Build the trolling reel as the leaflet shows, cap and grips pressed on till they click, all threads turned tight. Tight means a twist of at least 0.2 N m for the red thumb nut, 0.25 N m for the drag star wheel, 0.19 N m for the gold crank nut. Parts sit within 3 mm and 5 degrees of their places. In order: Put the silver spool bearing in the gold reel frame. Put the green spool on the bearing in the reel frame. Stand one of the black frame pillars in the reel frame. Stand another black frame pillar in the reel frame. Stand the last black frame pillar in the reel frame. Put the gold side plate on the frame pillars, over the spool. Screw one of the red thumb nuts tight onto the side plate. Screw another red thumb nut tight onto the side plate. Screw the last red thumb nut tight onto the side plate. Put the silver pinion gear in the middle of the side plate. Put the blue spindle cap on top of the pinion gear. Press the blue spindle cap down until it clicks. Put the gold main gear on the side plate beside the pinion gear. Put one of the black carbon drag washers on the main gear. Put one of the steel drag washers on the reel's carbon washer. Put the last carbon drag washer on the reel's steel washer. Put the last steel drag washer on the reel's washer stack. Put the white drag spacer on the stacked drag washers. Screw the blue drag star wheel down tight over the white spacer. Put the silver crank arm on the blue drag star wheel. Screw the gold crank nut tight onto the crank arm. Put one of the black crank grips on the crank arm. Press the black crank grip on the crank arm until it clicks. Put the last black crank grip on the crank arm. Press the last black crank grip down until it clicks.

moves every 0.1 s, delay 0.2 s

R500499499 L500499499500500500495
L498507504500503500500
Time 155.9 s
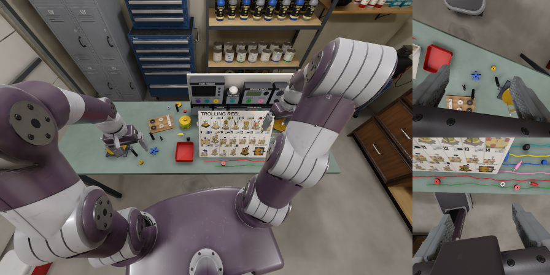C557 R578639352500600499598501520094e555539303 L429640324501600500402500481094e442535275

L496519512501508500489
R499499499 L494533522501513500500
L492545530500518500490
L491552534500521500500
L491554535501522501490
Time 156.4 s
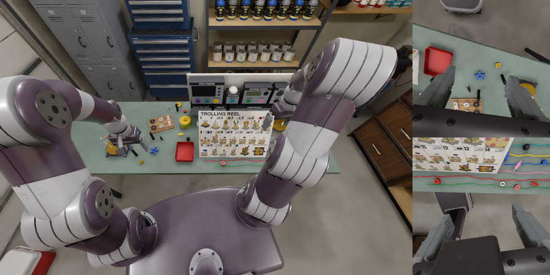C557 R578639352499600499598501520094e555539303 L427651331501600499400501495068e439539284

L491553535502522501500
L491553534501522500490
L491553535501522500500
L491553535502522500494
L492546531502519500500
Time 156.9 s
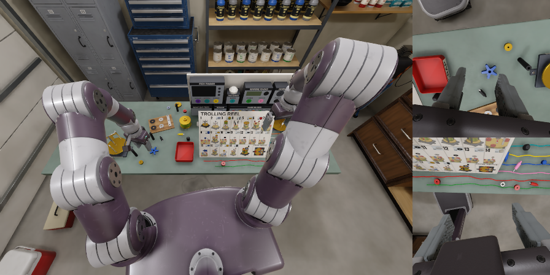C557 R578639352499600499598501520094e555539302 L423680350501600498406501535048e433561311

L494536524501515501500
L496522515501510501500
L498509506
hold
hold
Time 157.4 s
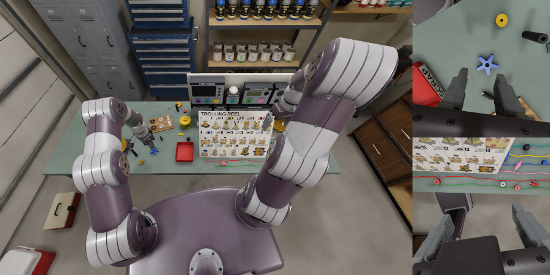C557 R578639351500600499598501520094e555539302 L420699362500600498419501559042e430584323

L500499499501500500500
hold
B501500500
B506501498
B515502494
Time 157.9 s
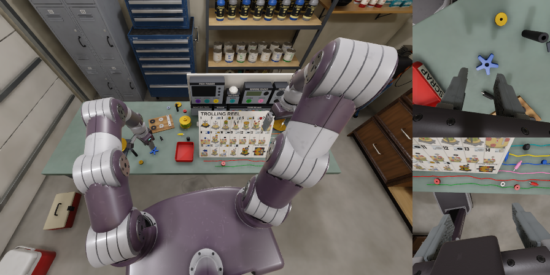C557 R578639352499600499598501520094e555539302 L420699363500600500419500559042e430585324

B525502489
B534503485
B543504482
B550505479
B554505476
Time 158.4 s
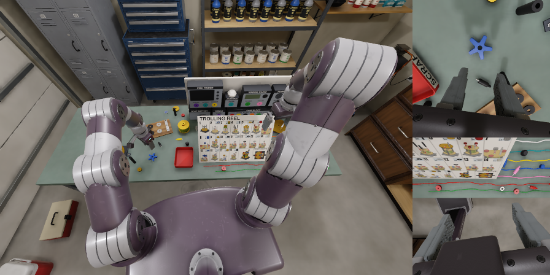C557 R578639352499600499598501520094e555539302 L419699364500600500419500559042e430585322

B558505475
B560505475
B559505475
B557504475
B554504477
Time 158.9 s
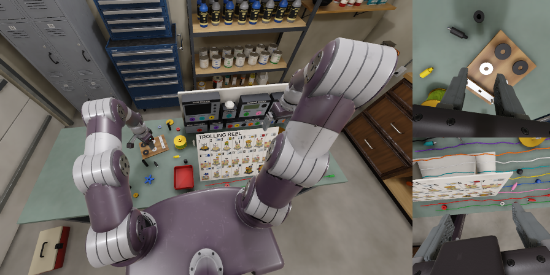C557 R578639352500600499598501520094e556539300 L420699363500600500419500559042e430585320

B549504479
B542504482
B533503485
B524503490
B515502494
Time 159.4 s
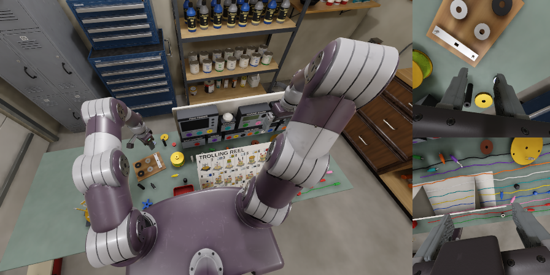C557 R578639351500600499598501520094e556538299 L420700362500600500419500559042e430584320

hold
hold
hold
hold
hold
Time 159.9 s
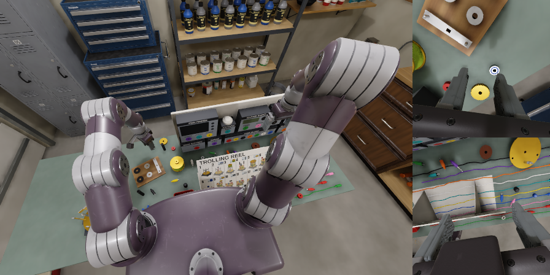C557 R578639351499600499598501520094e555538302 L420699362500600500419500559042e430584323

L497507507
L495514514
L494521520
L493526523
L494526518
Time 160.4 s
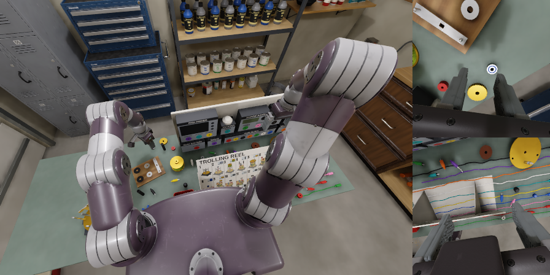C557 R578639351499600499598501520094e555539302 L419704367500600499419501559042e429589325

L496521511
R500499498 L498511505
hold
hold
hold
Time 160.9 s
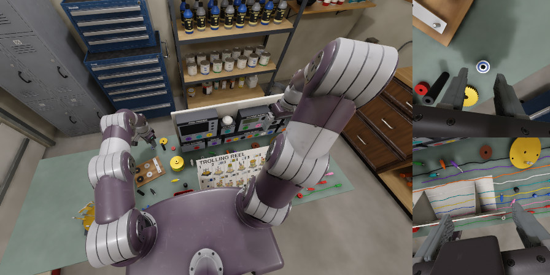C557 R578639351499600499598501520094e555539302 L417714374500600499419501559042e429605328

hold
hold
hold
L499498498
hold
hold
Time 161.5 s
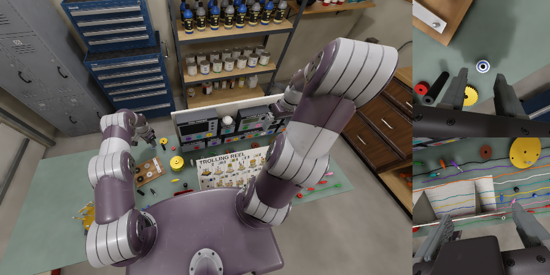C557 R578639351499600499598501520094e555539302 L417714374500600500419500559042e429605328

L500500499
hold
L499506499
L497518498500499500500
L497525497
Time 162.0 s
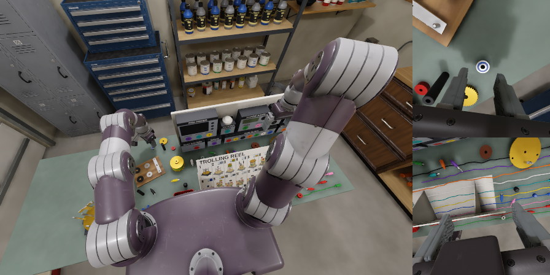C557 R578639351499600499598501520094e555539302 L416714374500600500419500559042e428605328

L498524498
L499517499
L499507498
L500501498
L500499499
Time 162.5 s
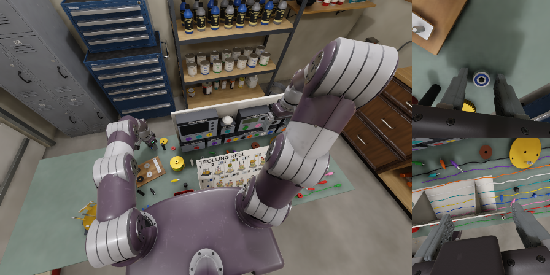C557 R578639351499600499598501520094e555539302 L416725373500600499419501558042e428615328

hold
L500499499500500500460
L500499499500500500460
L500499499501500500469
hold
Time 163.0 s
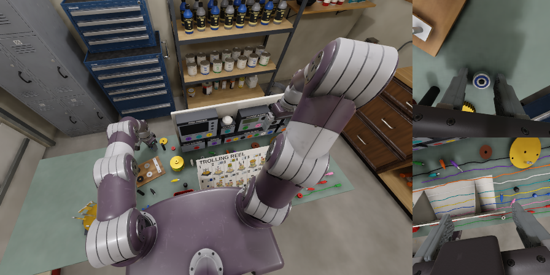C557 R578639351499600499598501520094e555539302 L416725373500600499419500558031e428616328

L499492498500501500500
L497480497
L489470490500504500500
L476466479500509500500
L466467470500512500500
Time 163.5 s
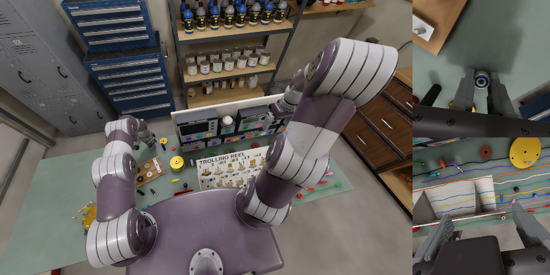C557 R578639351499600499598501520094e555539302 L415722373500600500419500559023e427611328

L460470465499514500500
L458473464499515500500
L457474464499516500500
L457474464499516501500
L458473463499515501500
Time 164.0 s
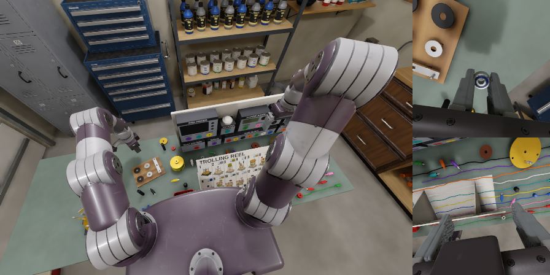C557 R578639351499600499598501520094e555539302 L398705359500600501434499575023e416591321

L458473463499515500500
L458473463499516500500
L458473463499516500500
L458474464499515501500
L463477468499514501500
